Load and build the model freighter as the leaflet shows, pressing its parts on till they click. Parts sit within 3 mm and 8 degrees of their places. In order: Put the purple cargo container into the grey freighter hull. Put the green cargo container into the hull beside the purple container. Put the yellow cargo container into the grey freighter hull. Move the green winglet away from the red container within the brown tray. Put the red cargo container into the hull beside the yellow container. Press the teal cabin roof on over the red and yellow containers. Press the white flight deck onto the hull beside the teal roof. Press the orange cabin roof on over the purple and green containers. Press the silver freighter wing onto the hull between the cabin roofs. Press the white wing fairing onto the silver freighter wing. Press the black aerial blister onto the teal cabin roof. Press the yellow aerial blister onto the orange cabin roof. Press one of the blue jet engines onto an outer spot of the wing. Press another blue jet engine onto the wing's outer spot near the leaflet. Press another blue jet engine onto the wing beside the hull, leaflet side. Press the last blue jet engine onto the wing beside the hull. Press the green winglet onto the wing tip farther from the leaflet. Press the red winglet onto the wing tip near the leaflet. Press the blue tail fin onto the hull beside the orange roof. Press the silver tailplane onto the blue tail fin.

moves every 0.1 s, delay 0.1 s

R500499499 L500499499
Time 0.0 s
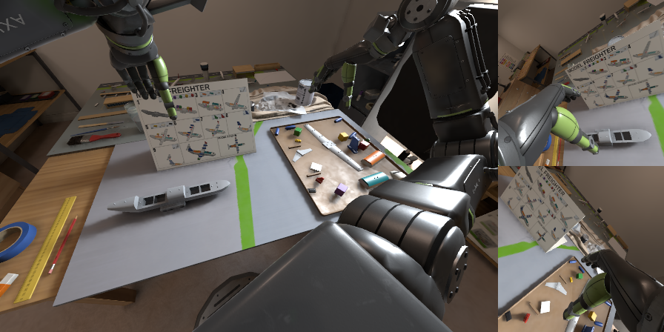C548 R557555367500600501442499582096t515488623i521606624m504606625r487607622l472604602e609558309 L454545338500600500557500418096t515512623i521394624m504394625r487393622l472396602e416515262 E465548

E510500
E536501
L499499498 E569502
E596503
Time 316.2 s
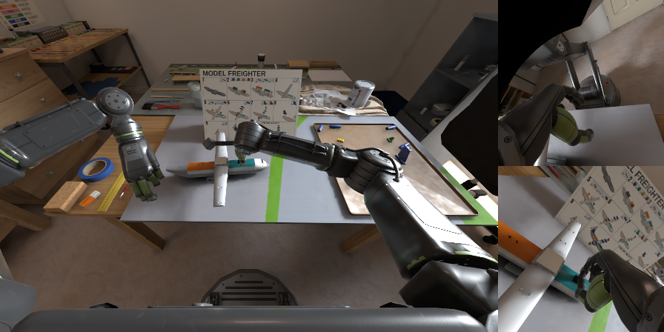C549 R494613355500600500489500599000t517540606i520550607m507544565r490542557l479541552e571575310 L429599316499600499457501590055t515489624i523418625m506418625r490459566l478461560e381555280 E500549

R501481498t500493501m500500507r500499504l500499504e499486504
R501485498i499506501m500499504r500500503e498490503
R500490499m500499503r500500502l500500502e499497501
Rt500499500r500500502
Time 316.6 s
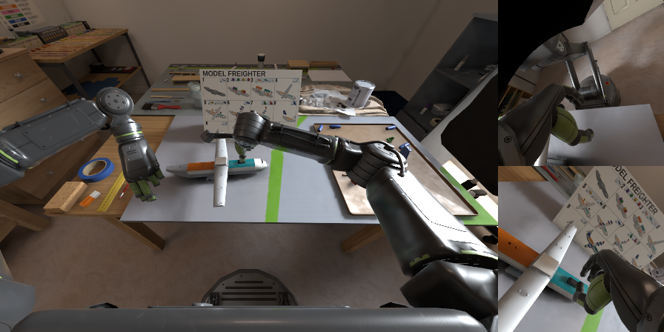C549 R494606355500600500489500599004t517533606i518561608m506544573r490540563l479539557e571570311 L429599316499600499457500590055t515489624i523418625m506418625r490459566l478461560e381555280 E500549

R501498499r500500502l500500502
Rr500500502
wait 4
Rt500499501i500502502
Rt501492509i499510511m499501511
Rt501478517i499525517m498513533
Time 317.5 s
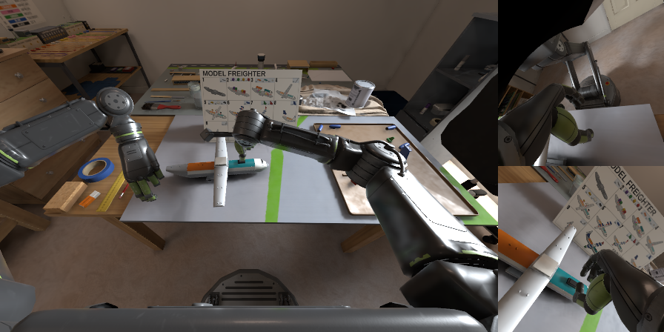C549 R494606355500600500489500599005t517533607i518562608m506543574r490540565l479539559e571570311 L429599316499600499457500590055t515489624i523418625m506418625r490459566l478461560e381555280 E500549

Rt500464515i502536513m498543547
Rt500466507i506531504m499557536
Rt497478500i506514500m502542515
Ri504506499m502524501
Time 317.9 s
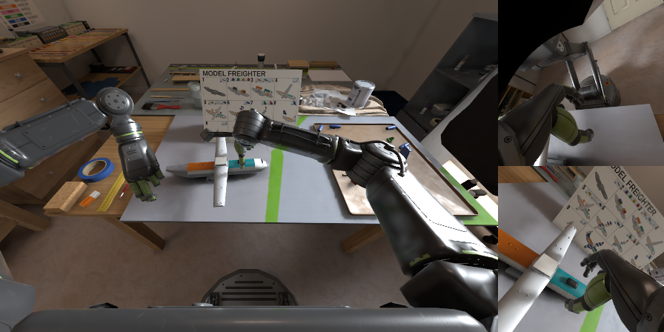C549 R494606355500600500489500599079t518497625i520600626m504582624r490540565l479539559e571570311 L429599316499600499457500590055t515489624i523418625m506418625r490459566l478461560e381555280 E500549

Rt498497499
hold
Li500499500m500501500
Lt500505501i498493501m500511497
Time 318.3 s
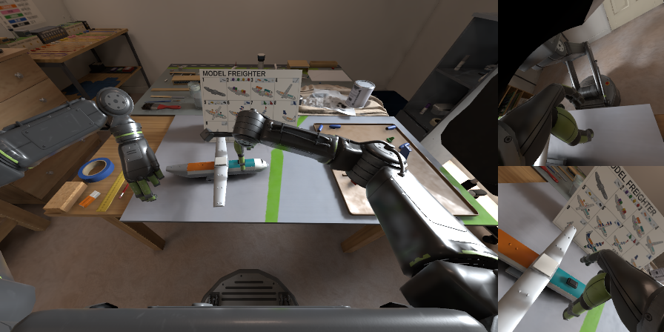C549 R494606355500600500489500599096t515488623i524604625m506606625r490540565l479539559e571570311 L429599316499600499457500590055t515489624i523418625m506418625r490459566l478461560e381555280 E500549

Lt500514501i495484501m499526482
Lt500520499i494483499m500533464
Lt500517498i494485497m501524461
Lm501511473
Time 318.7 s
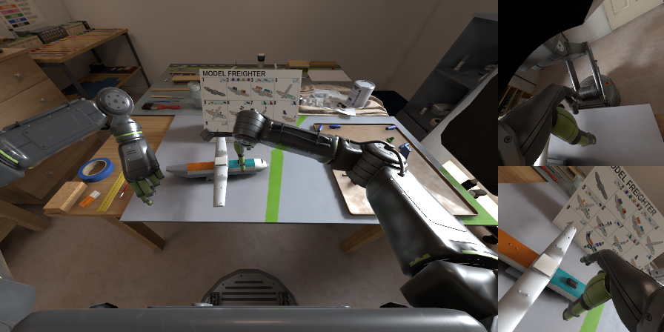C549 R494606355500600500489500599096t515488623i524604625m506606625r490540565l479539559e571570311 L429599316499600499457500590063t515502625i519403626m505446605r490459566l478461560e381555280 E500549

hold
Lm500501494
Lm500500496
hold
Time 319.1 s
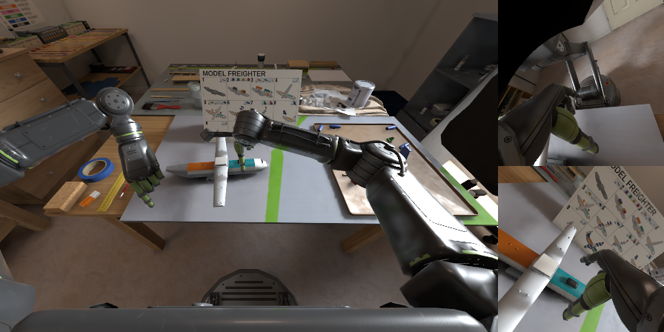C549 R494606355500600500489500599096t515488623i524604625m506606625r490540565l479539559e571570311 L429599316499600499457500590071t515512623i515394624m506457577r490459566l478461560e381555280 E500549

R501495499t500505501i500495500m500495500 L501497499t501492501i500515502
R501486499 L501494499t501489501i500517498
R506479499t500507501i500497500m501495500 L501491499t500487500i500514495
R519476499t500507500m501495500 L501490499t500489496i501513483
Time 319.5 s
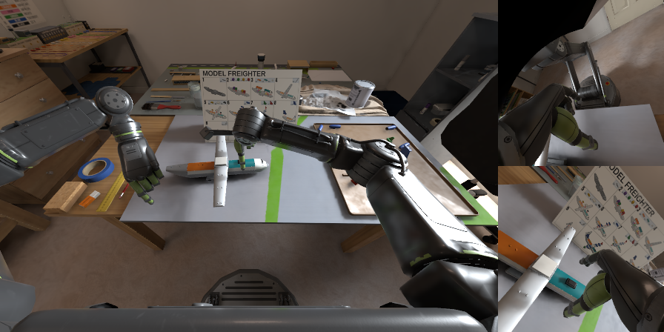C549 R494603355500600500489500599093t515492624i523597627m506602625r490540565l479539559e571569312 L429598316499600499457500590057t515504624i515408625m506456575r490459566l478461560e381554280 E500549

R533479500i501504498m500495500 L501491499t500489489i501512485
R543488500t499505500i501505498m500495500 Lt501488483i501510490
R543497499500500500500t499506500i501509497m500495500e538497487 Lt500490487i500503498
R533500499t500506500m500495500 Lt499496498i500503500
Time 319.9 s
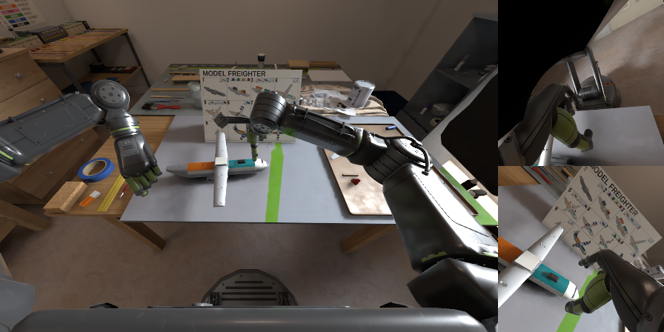C549 R506595355500600501489499599081t515499624i524595627m506596625r490540565l479539559e582566310 L430595316499600499457500590033t516488614i516424608m506456575r490459566l478461560e381554280 E500549

R521499499t500506500m500495500 Lt499495501i501508498m500500498r500500498l500500499
R509499499t500506500m500495500 Lt500497498i500501500m501500500r500501500l501500500
Rt500505500m500495500 Lt501499496
Rt500505500m500495500 Lm500500501r500500501l500500501
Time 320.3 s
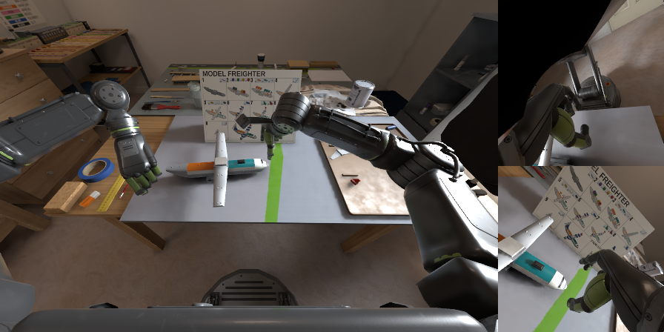C549 R516596355500600501489499599073t515507624i524599626m506590625r490540565l479539559e590566306 L429595316499600499457500590022t516481609i517430607m506456574r490460565l479461559e381554280 E500549

Rt500504500m500495500 Lt501499499
Rt500504500m500495500 Lt500498500
Rt500503500m500495500
Rt500503500m500495500 B502495497
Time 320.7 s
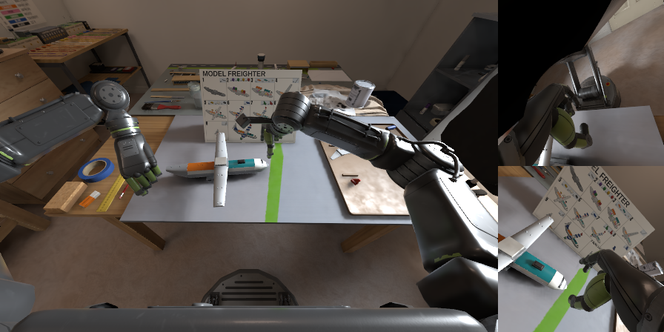C549 R516596355500600500489500599064t515512624i524599626m506583625r490540565l479539559e590566306 L429595316499600499457500590023t517480606i516427608m506456574r490460566l478461560e381554280 E500549

Rt500503500i500504499m500495500 B506487493
Rt500503500m500495500 B511478489
Rt500498500m500495500 B514470485
Rm500495500 B517462481
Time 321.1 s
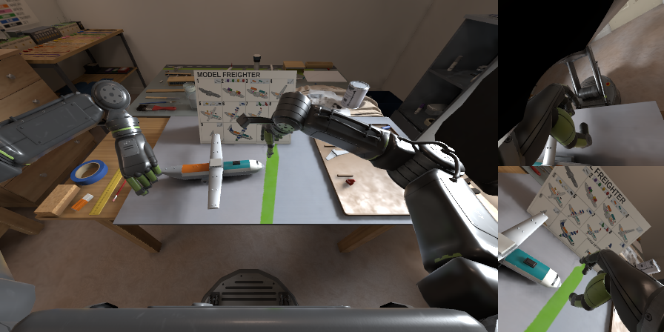C549 R517595355500600501489499599059t515516624i524602626m506577625r490540565l479539559e592566307 L430596316499600499457500590023t516480606i516427608m506456574r490460566l478461560e383554281 E500549

Rm500495500 B520455477
Rm500495500 B523450474
Rt500499500m500495500 B525446472
Rm500495500 B527442471
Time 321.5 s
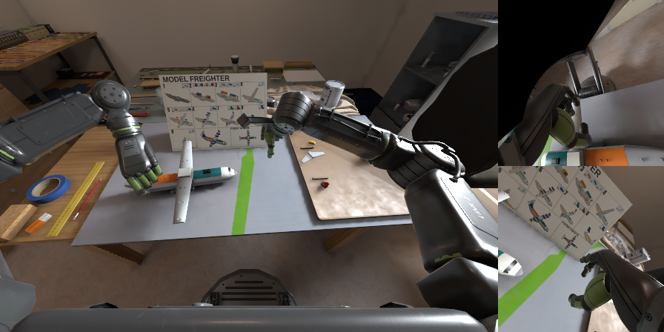C549 R517596355500600500489500599059t515513624i524603625m506570625r490540565l479539559e591566306 L430595316499600499457500590023t516480606i516427608m506456574r490460566l478461560e382554280 E500549

Rm500495500 B527439470
Rm500495500 B527437468
Rm500495500 B527438468
Rm500495500 B527440469
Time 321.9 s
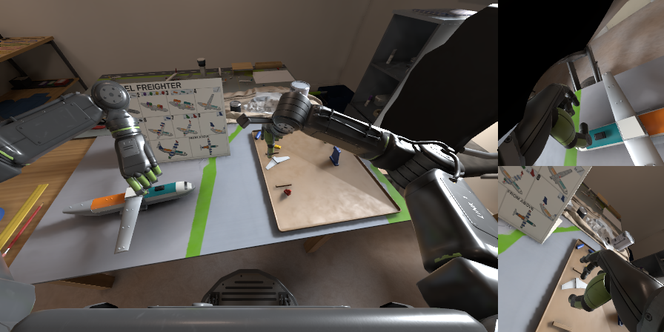C549 R516596355500600500489500599056t515513624i524603625m506564625r490540565l479539559e591566306 L430596315499600499457501590023t516480606i516427608m506456574r490460566l478461560e381554280 E500549

Rm500495500 B526442471
Rm500495500 B525446473
Rm500495500 B522452475
Rm500495500 B519458478
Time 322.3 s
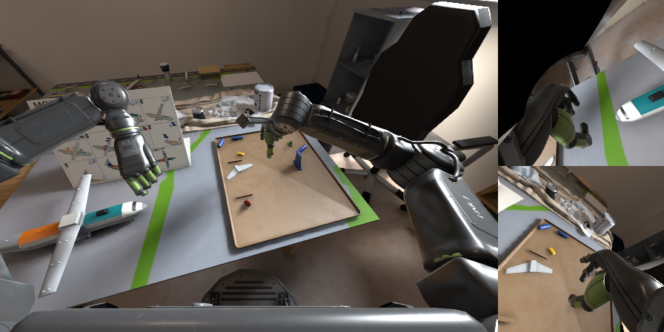C549 R516596355500600500489500599053t515512624i524603625m506558625r490540565l479539559e590565306 L429595315499600499457500590023t516480606i516427608m506456574r490460566l478461560e381554279 E500549

Rm500495500 B516464482
Rt500503500i500499500m500499499 B513472486
Rt500509499i500496501m500498498r500500499l500500499 B510480490
Rt500505500i500496500m500498500r500500501l500499500 B506489494
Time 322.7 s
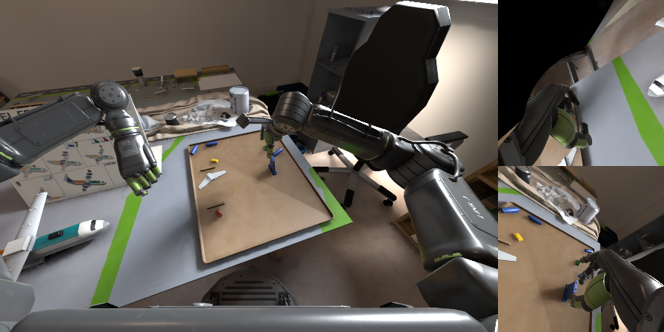C550 R516596355500600500489500599049t515513624i524603625m506552625r490540565l479539559e589565306 L429595315499600499457500590023t516480606i516427608m506456574r490460566l478461560e380554279 E500549

Rt500504500i500496500
Rt500503501i500497500
Rt500504500i500496499
Rt500504500i500496500
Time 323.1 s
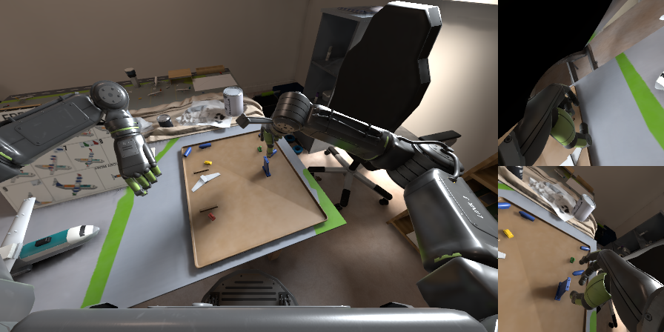C549 R516596355500600500489500599039t515520624i524597626m506550625r490540566l478539559e590566306 L429595315499600499457500590023t516480606i516427608m506456574r490460566l478461560e381554279 E500549

Rt500504500i500496500
Rt500504500i500494500
Rt500504500
Rt500504500i500496500
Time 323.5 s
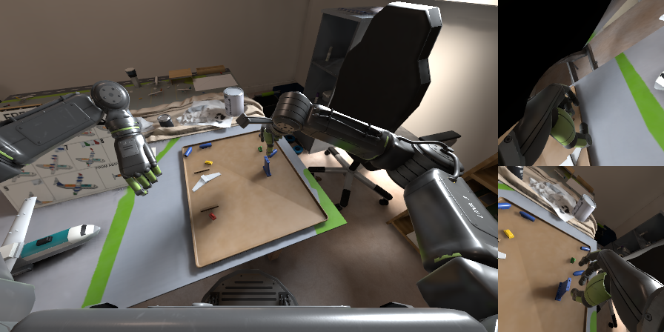C549 R516596355500600500489500599031t515525624i524591625m506550625r490540566l478539559e590566306 L429595316499600499457500590023t516480606i516427608m506456574r490460566l478461560e381554280 E500549

Rt500504500i500495500
Rt500504500i500495500
Rt500504500i500495500
Rt500504500i500495500 L502499501500499500500
